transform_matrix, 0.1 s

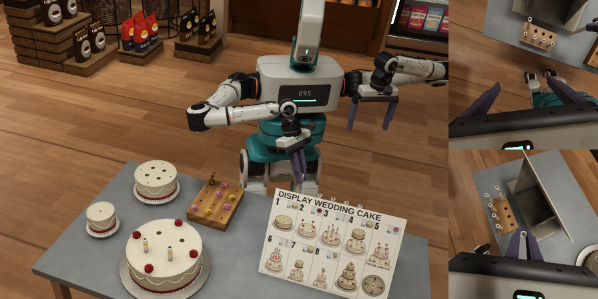R 438 -64 1049, 36 23 -90, 54 -84 0, 15. L 300 208 1167, 0 0 -100, 0 -100 0, 128. Base. Camera 1524 -502 1979, -80 12 -59, 11 99 4
right matrix: 0.759 0.540 0.364 0.438 0.489 -0.841 0.229 -0.064 0.430 0.004 -0.903 1.049; gripper: 0.015
left matrix: 1.000 0.000 -0.001 0.300 0.000 -1.000 -0.002 0.208 -0.001 0.002 -1.000 1.167; gripper: 0.128
base: 0.000 0.000 0.000

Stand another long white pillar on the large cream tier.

right matrix: 0.763 0.539 0.357 0.425 0.490 -0.842 0.224 -0.118 0.422 0.004 -0.907 1.054; gripper: 0.008
left matrix: 1.000 0.000 0.000 0.300 0.000 -1.000 -0.001 0.208 0.000 0.001 -1.000 1.167
